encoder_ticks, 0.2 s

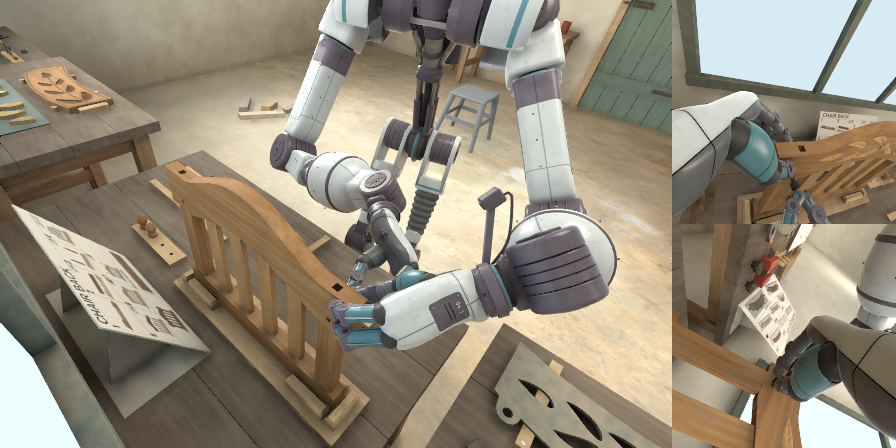R joints 45 12 -56 108 -36 -43 -30, 715 154 998, 98 -21 -2, 21 98 1, 0, tips 22 48 153, 34 65 155, 9 65 155. L joints 53 29 -11 91 75 -74 21, 784 173 1053, -16 -74 -65, -98 22 -1, 24, tips 21 -36 153, 34 -80 155, 9 -80 154. Torso joints 509. Base. Camera 1083 277 1465, -69 -33 -65, -49 87 7
2555,2190,1406,3279,1641,1553,1707,0,22,48,153,34,65,155,9,65,155,2655,2377,1921,3083,2898,1201,2292,24,21,-36,153,34,-80,155,9,-80,154,509,0,0,2048

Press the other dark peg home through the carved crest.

2557,2190,1406,3276,1642,1555,1707,0,22,54,152,33,62,154,9,62,153,2655,2377,1921,3083,2898,1201,2291,8,22,-49,150,33,-74,153,9,-75,152,509,0,0,2048
